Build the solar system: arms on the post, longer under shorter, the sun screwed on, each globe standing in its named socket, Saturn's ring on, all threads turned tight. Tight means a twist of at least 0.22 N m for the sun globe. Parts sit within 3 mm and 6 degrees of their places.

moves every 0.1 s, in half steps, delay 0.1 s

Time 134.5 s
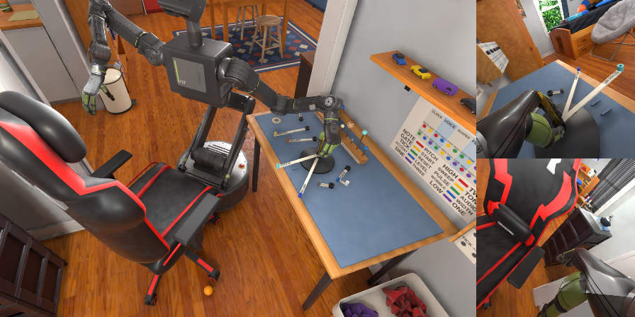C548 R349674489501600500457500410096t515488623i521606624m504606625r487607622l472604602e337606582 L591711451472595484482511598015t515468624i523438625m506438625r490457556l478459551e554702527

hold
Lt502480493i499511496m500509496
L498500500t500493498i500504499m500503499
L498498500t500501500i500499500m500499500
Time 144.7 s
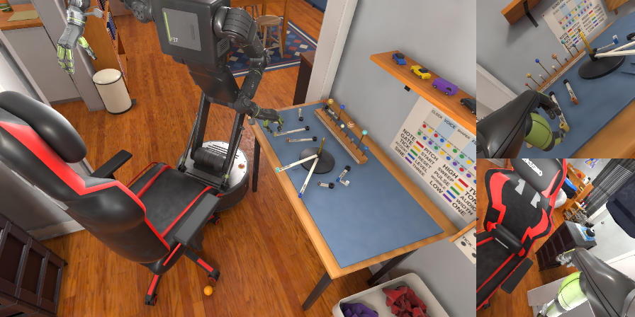C548 R348624489501600500457500410096t515488623i521606624m504606625r487607622l472604602e337556583 L545715494531595504406531487026t515473624i524433625m506433625r490460566l479461560e526654559

L502510500
L502510500
L500510498
L500510498
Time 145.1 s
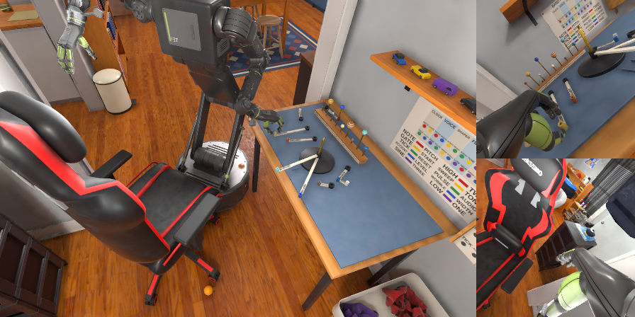C548 R348624489501600500457500410096t515488623i521606624m504606625r487607622l472604602e337556583 L545717495531595504406531487026t515473624i524433625m506433625r490460566l479461560e526654558

L500510498
L500510498
L500510498
L500508498
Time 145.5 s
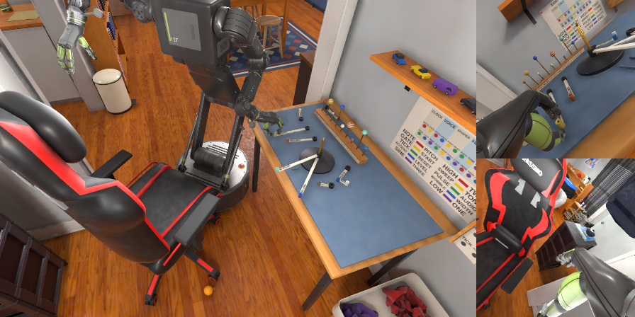C548 R348624489501600500457500410096t515488623i521606624m504606625r487607622l472604602e337556583 L545719494531595504406531487026t515473624i524433625m506433625r490460566l479461560e525655558

L500500498
Lt500501501
hold
hold
hold
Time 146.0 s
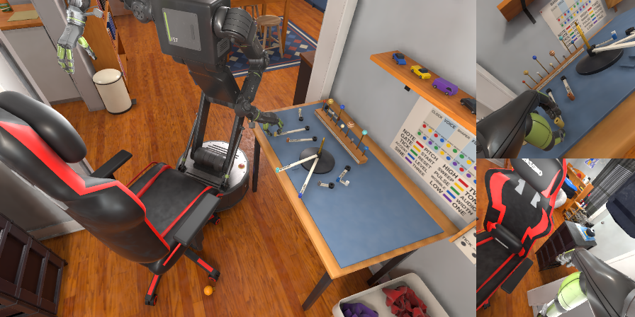C548 R348624489501600500457500410096t515488623i521606624m504606625r487607622l472604602e337556583 L545719494530595504406531487025t515473624i524433625m506433625r490460566l479461560e525655558

Lt500501500
Lt500499500i500501500
L502500498t500497499
L504500499t501490498i500504499m500504499r500500498l500499498
Lt501483495i499507498m500507498r500500497l501500497
L502500500t502477492i499511497m500511496l501499497
Lt499502502i500502501m500502501r500500502l500500501
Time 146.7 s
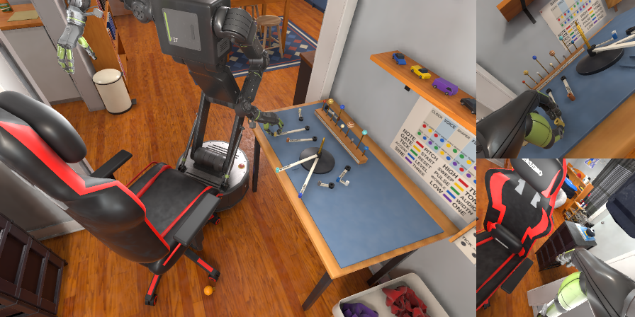C548 R348624489501600500457500410096t515488623i521606624m504606625r487607622l472604602e337556583 L546719494531595504406531487009t516462622i523438624m506437623r490460564l479461558e525655558

Lt499506502i500499501m500499501r500500502l500500502
Lt500496499i499504499m500503499r500500499l500499500
Lt502483492i499508496m500508496l501500497
L501490496t503478491i499512496m500511496r500500497
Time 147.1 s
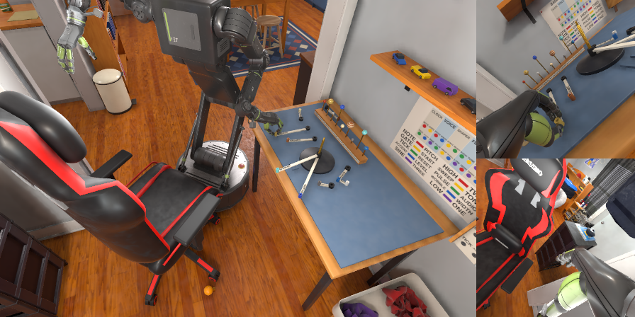C548 R348624489501600500457500410096t515488623i521606624m504606625r487607622l472604602e337556583 L546719495531595504406531487009t515462622i523439624m506439624r490460564l479460558e525655558

L501474496r500500497l500500498
L503464495t502483494r500500497l500500498
L504464491m499509496r500500497l500500498
L505464487t502482492i497511496m499510496r500500497l501499498
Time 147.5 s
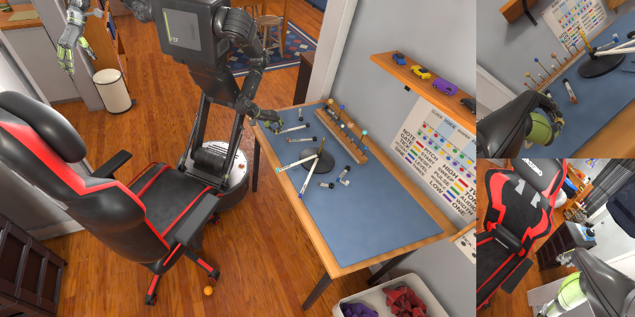C548 R348624489501600500457500410096t515488623i521606624m504606625r487607622l472604602e337556583 L546714494530595504406531487004t516459622i524440624m506440624r491460561l479460555e526654559

L505464487t502481492m500511496l500499498
L505466487e514500493
L505468487i498512496r499499498l500499498
L505476489
